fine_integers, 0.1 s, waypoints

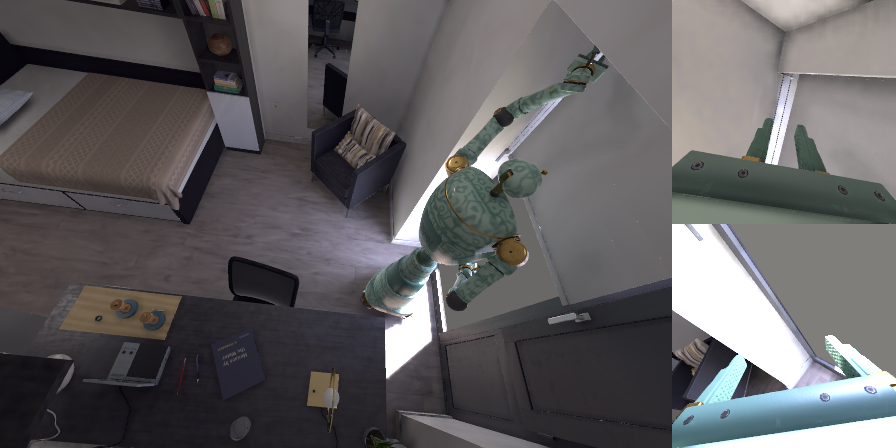R 199 -92 1082, 70 61 -37, 52 -79 -31, 110. L 445 336 2023, 83 54 18, 54 -84 0, 31. Base. Camera -893 -454 2445, 22 47 -85, 96 -25 11
19866,-9187,108216,-21780,-4070,-13002,11000,44455,33610,202304,-17022,-5045,-20391,3136,0,0,0

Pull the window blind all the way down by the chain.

19810,-9106,108252,-21777,-4075,-13018,11000,44223,33684,202354,-17057,-4987,-20353,3236,982,-574,18
